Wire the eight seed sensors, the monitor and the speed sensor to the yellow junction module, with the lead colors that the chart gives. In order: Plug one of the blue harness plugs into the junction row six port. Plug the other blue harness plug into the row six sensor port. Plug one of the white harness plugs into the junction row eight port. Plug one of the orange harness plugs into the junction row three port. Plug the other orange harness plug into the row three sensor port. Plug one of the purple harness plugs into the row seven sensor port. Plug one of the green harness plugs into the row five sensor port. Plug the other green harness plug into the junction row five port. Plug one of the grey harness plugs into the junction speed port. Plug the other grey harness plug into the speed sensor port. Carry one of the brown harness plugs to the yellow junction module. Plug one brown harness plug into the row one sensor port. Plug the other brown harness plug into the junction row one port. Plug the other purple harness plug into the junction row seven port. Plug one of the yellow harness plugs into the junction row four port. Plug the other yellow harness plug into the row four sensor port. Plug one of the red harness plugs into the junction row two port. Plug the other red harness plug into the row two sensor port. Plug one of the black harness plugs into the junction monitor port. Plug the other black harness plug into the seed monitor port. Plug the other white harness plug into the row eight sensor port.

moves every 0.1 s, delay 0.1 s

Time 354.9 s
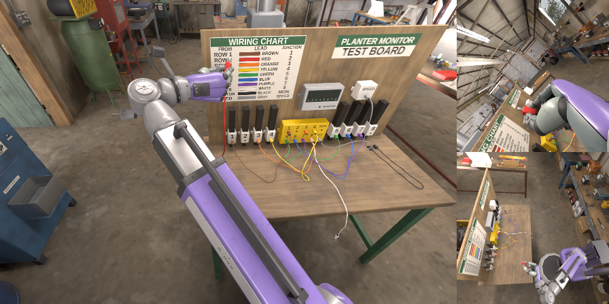C542 R501552395536502593593502464000t516541621i515564622m507533570r492528564l483531556e472565341

hold
hold
hold
hold
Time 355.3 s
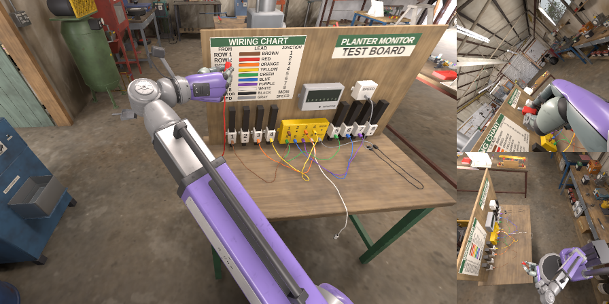C542 R501552395536502593593502464000t516541621i515564622m507533570r492528564l483531556e472565341

hold
hold
hold
hold
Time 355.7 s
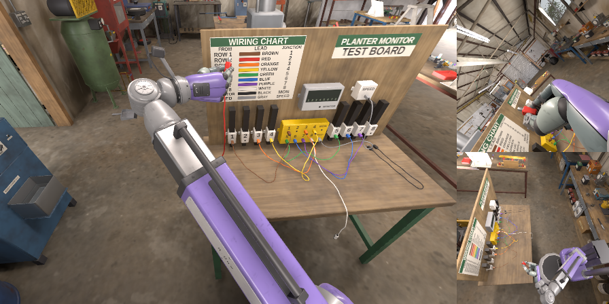C542 R501552395536502593593502464000t516541621i515564622m507533570r492528564l483531556e472565341

hold
hold
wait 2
R510508506498499501500
R519519514495498501500
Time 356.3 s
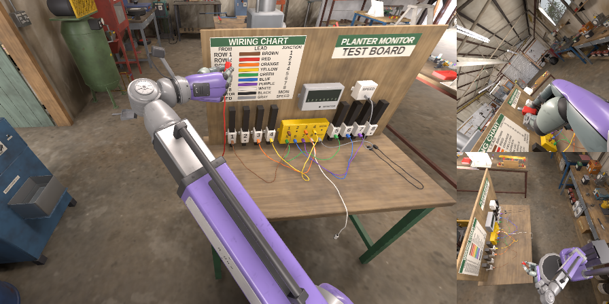C542 R501552395536502593593502464000t516541621i515564622m507533570r492528564l483531556e472565341

R530531522493497502500
R537539527491496502500
R541543529490495502500
R541543529489495502500
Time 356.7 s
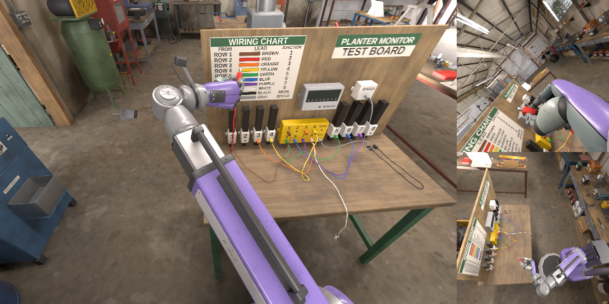C542 R514566405531513594595500469000t516541621i515564622m507533570r492528564l483531556e487575348

R541543529489495502500
R540543529489495502500
R541544530489495501500
R541543530490495501500
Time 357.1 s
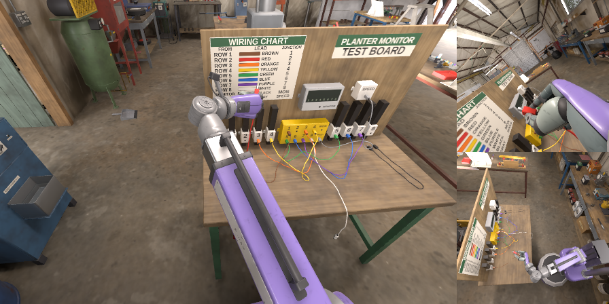C542 R528582416525525593597499475000t516541621i515564622m507533570r492528564l483531556e499582354

R541544529490496501500
R541544529489496501500
R540543529489495501500
R541543530489495501500
